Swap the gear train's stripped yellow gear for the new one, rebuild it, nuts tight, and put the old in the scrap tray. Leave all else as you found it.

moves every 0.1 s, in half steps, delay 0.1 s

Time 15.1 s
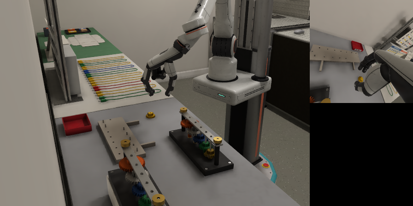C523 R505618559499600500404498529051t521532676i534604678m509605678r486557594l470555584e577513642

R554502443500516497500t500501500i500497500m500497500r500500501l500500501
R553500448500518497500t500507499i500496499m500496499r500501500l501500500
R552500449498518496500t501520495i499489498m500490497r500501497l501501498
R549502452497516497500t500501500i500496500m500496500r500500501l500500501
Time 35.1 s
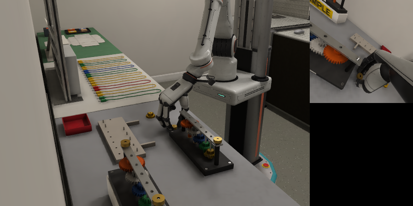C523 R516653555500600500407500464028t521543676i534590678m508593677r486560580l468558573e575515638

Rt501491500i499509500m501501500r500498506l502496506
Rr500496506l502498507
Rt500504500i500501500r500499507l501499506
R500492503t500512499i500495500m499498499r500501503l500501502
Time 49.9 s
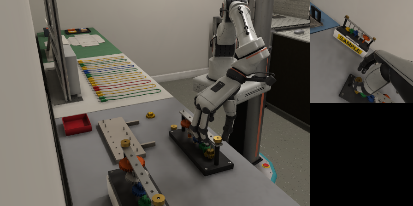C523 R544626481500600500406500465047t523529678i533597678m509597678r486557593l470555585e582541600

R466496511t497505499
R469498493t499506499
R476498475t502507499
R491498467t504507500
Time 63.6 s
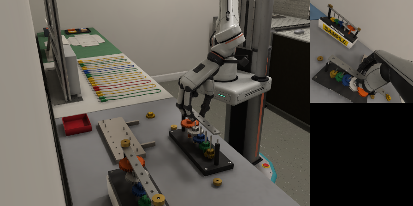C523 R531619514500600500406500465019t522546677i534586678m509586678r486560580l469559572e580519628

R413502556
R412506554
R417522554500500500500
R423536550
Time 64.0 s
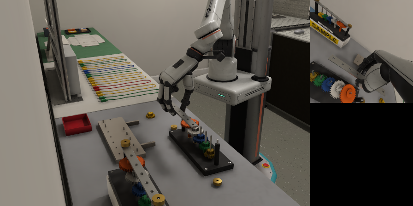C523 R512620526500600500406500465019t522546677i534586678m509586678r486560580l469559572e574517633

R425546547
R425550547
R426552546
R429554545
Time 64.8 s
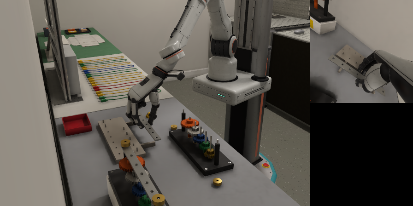C523 R485645542501600501406501465019t522546677i534586678m509586678r486560580l469559572e562522629

R502528501t500504499i500498499m500498499
R502518501t500499500i500501500m500501500
R502508501t500499500i500501500m500501500
Rt500498500i500502500m500502500
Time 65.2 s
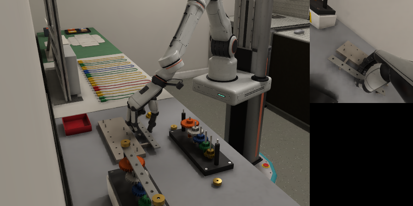C523 R485651542501600500406501465022t521544677i534587678m509587678r486560580l469559572e560524627

Rt500498500i500503500m500502500
Rt500495500i500506500m500506500r500499502l500499502
Rt500495500i500506500m500506500r501496504
Rm500505500r500498508l501497507
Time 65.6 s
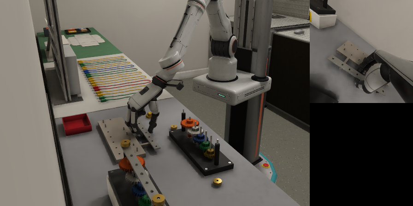C523 R485652542500600500406500465031t521540677i534592678m509592678r486559581l469559573e560524627

Rr500499506l501498505
Rr500500504l502497505
Rr500500503l501498504
R500486503r500500503
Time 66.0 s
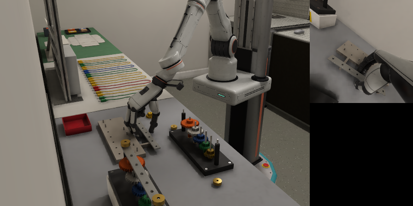C523 R485652542500600500406500465036t521538677i534595678m509595678r486557588l470556579e560524627

R500468503r500500503l500500502
R499456502r500500503l500501502
R499452502
R500464503l500501502
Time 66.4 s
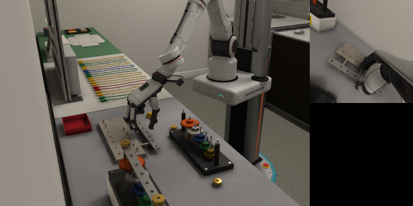C523 R484645542500600500406500465036t521538677i534595678m509595678r486557593l470555583e562521630

R502482501r500500501
hold
hold
hold
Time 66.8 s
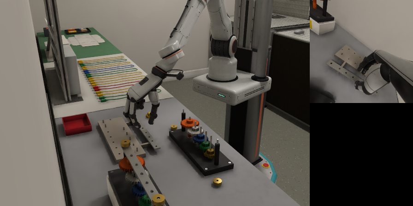C523 R485642542500600500406500465036t521538677i534595678m509595678r486557594l469556585e563521631

Rt500498500i500503501
Rt500488502i500516503m500509501r500498507l501499501
Rt500469503i498529503m499526503r499501534l502496518
Rt500457500i497542499m498535503r495537569l499513553
Rt500462496i497536496m497535500r495579566l490559565
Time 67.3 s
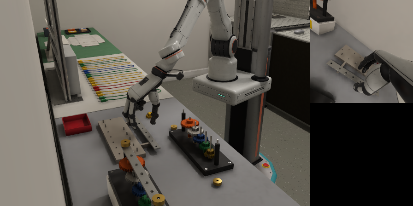C523 R485642542500600500406500465066t521523679i533613681m509608680r486554608l471553591e563521631

Rm498528497r497579536l488587538
Ri499507498r501552506l492571503
Rm500507498r501522498l500529492
Rl501511494
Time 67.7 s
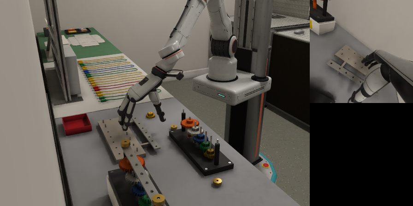C523 R485642542500600500406500465136t521485675i530649677m506649679r482644674l460641649e563521631

R500488503t500504501i500495501m500495499r500497499l500501500
R500468503t500505501l500501500
R506454499t500505501i500495501m500495500r500495500l500499501
R515454497t500504501m500499501l500498501
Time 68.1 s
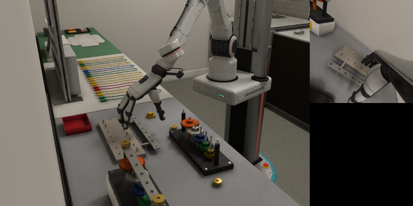C523 R485637542500600500406500465133t521490676i530644678m506644678r482644672l460644647e565519633

R528458494t500507502i500496501m500499501r500496500l500496502
R538466492500500500500t500503500i500496500m500495500l500498501
R542470490t500501500i499500500m500499500r500497500l500497502
R546472488500500500500t500497499i500501500m500500499r500498500l500502499
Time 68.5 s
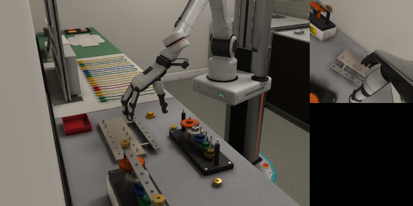C523 R491629540500600500406500465123t521495678i530639679m506640678r482640672l460641649e569517636

R547472490t500502499i500497499m500496499r500495500l500498501
R549472488500500500500i500497500m500495500r500495500l500496502
R549474488t500503499i500494499m500494500r500494500
R550476489500500500500t500505500m500494500l500496502
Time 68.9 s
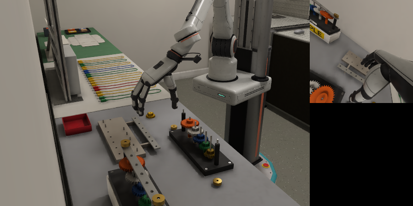C523 R502623537499600499406499466119t521497677i530637678m506637678r482634672l460637651e574515638

R547478490t500506500i500496500m500495500r500495500l500496502
R546482488t500506500i500495500m500495500
R546488488500498500500t500505500i500494500m500495500r500495500l501496502
R547494490t500505500i500495500m500495500l500497501
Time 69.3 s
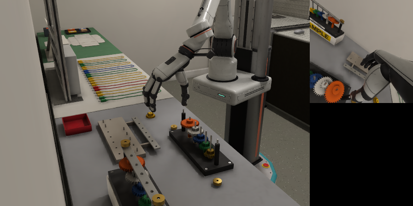C523 R512619534498600499406498466105t521504676i530629678m506630678r482629672l461631654e578514640

R547498490500500500500t500505500i500494500m500495500r500495500l500496501
R547498490t500505500m500495500l500497501
R544500490500500500500t500505500i500495500m500495500r500495500l500495500
R539504490t500505500i500496500m500495500l500496500
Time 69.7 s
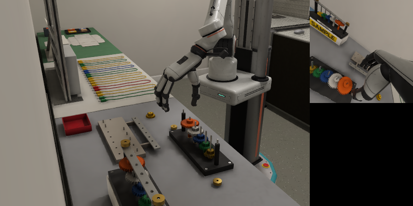C523 R522619531498600499406497465093t521509676i530623678m506624678r482623672l461627655e580514640

R535518492m500499500r500497500
R525532495i500498500m499498500
R517548498t500503500i500498500
R507562501t500507500i500496500m500498500
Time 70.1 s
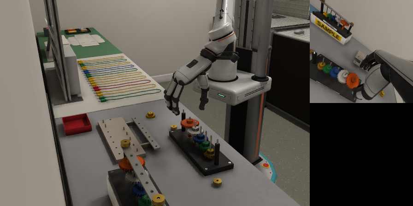C523 R530624529497600499406497465084t521514676i529619678m506620678r482620672l461623655e581515636

R502560501t500504500i500495500m500496500r500495500l500494500
R500540503t500508500i500491500m500491500r500489500l500489500
R502522504t500509500i500490500m500488500r500488500l500488500
R500506503t500503500i501500500m500495500r500495500l500495500
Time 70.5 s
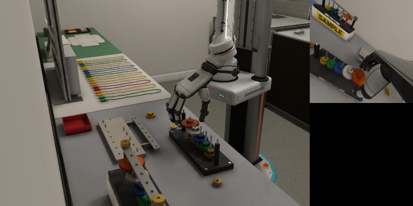C523 R530636529498600500406498465069t521522676i530612678m505612678r482611672l461613655e580517631

Rt500499500i500499500m500501500r500497500l500498500
Rt500503500i500498500m500500499
Rt500507499i500495499m500498499
Rt500507499
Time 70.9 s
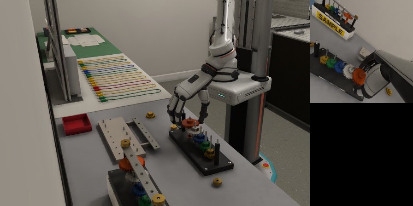C523 R530636529498600499406497465067t521523677i530612678m505611677r482607672l461610655e580517631

R500498503t500508499i500493499m500496500r500498500l500498500
hold
Rr500499500
R500488503i499494500
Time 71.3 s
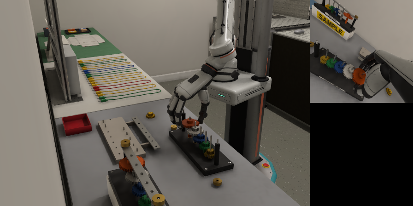C523 R530636529498600499406497465065t521525676i530611678m505610678r483605672l461608655e580517631

R500472503t501507500
R500456503
R502444501
R496442499
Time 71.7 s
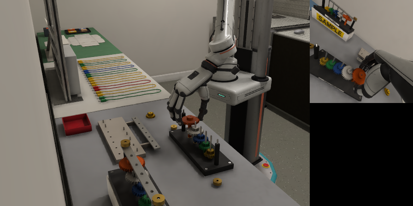C523 R530630529497600499406497465065t521524677i530611678m505610678r483605672l461608655e581515635

R487444494
R466456485
R439474473
R423502465
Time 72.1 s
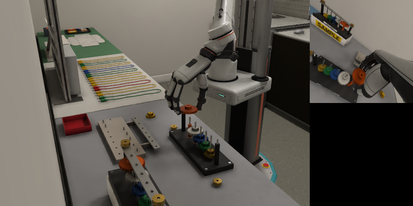C523 R525619526498600499406498465065t521524677i530611678m505610678r483605672l461608655e579516634

R418524461
R423546465
R430560469
R439570473
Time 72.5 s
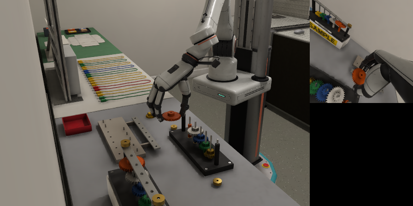C523 R508626518499600501406499465065t521524677i530611678m505610678r483605672l461608655e571524622

R445574476
R460570483
R481564492
R496550499t500504500i500497500m500499500
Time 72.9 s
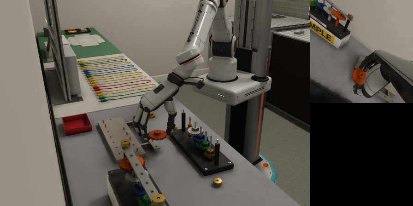C523 R497642512499600500406499465065t521524677i530611678m505610678r483605672l461608655e564532613

R500534503t501500500i500500501m500499500
R502518504t500499500i500501500m500501500r500501500l500501500
Rt500499500i500502500m500502500r500502500l500502500
Rt500498500m500503500r500503500l500503500
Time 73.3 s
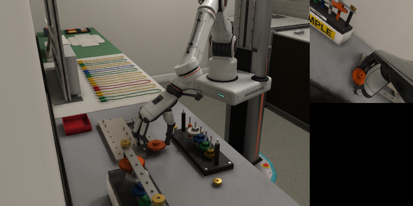C523 R497649512498600500406498465068t522522677i530612679m505610678r482605672l461608655e564533612

Rt500497500i500503500m500503500r500503500l500504500
Rt500492500i500508500m500507500r500512500l500511500
Ri500510500m500505500l501508500
R499498502t500496500i500511499l501506500
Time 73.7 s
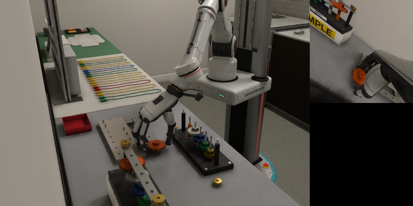C523 R497649512498600499406498465077t521517677i530614678m505616678r482615673l460618655e564533612

Ri500511499l500503500
Ri500511499
Ri500512500
R497496500i500513500
R496480502i501513500
R499458502i501514500
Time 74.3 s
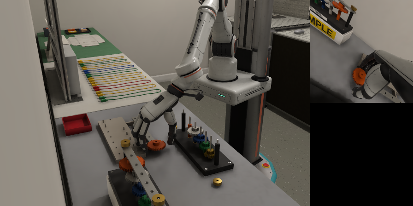C523 R497649512498600499406497465085t521514677i529623678m505618678r482619672l461622655e564533612

R515436504i500495500
R532422508t500501500i500495501m501499500r500499500l500499500
R551414511i500494501
R570420513t500502500i500495500r500498500l500498500
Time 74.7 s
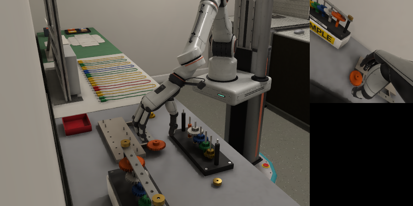C523 R500637513497600499406497466085t521515677i530624678m505617678r482618672l461622655e567528617

R581428515i500497500m500499500r500499500
R588438515t500503500i500496500m500498500r500498500l500498500
R598462516i500495500
R600492517
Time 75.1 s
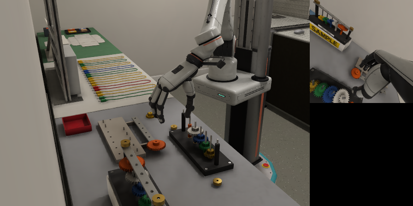C523 R517621515497600498406496466080t522517677i530619678m506616678r482617672l461619655e576520626

R575532515t500502500i500500499m500499500
R545562511t500500499i500499500
R521578506
R506572502t500502500i500497500m500497500r500497500l500498500
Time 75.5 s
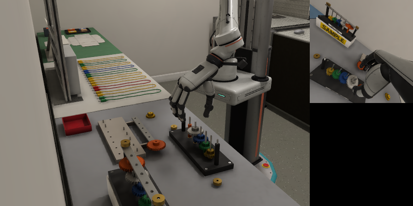C523 R533626518497600499406497466075t522519677i530616678m506615678r482616672l461618655e581519628

R500554503t500508500i500492500m500492500r500492500l500492500
R500532503t500512500i500488500m500488500r500488500l500488500
R502512504t499500500i500499500m500499500r500494500l500494500
Rt500501500i500500499m500501500r500497500l500497500
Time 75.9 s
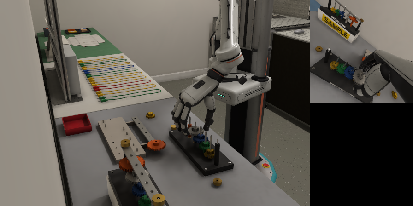C523 R534639518498600499406498465059t522527677i530607678m506606678r483606673l461608655e580522622

Rt500505499i500498499m500500499
R500498503t500508499i500496500r500499500
Rt500507499i500495500m500496499r500498500l500498500
Ri499494500r500497500l500497500
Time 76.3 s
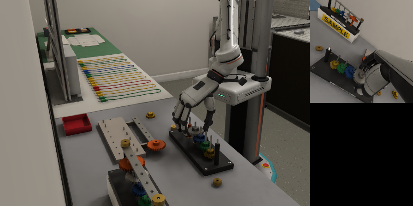C523 R534639518498600499406498465059t522528676i530608678m506607678r483605673l461607655e581522623

hold
Rt500507499
hold
R500496503m500497500
R500482503
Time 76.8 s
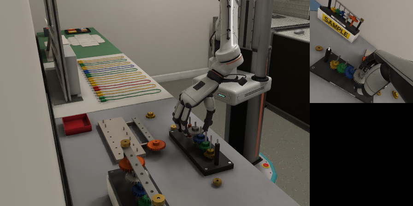C523 R534639518498600499406498465058t522528676i530608678m506607678r483602673l460604655e581522623

R500464503
R500448503
R499442502
R496440502
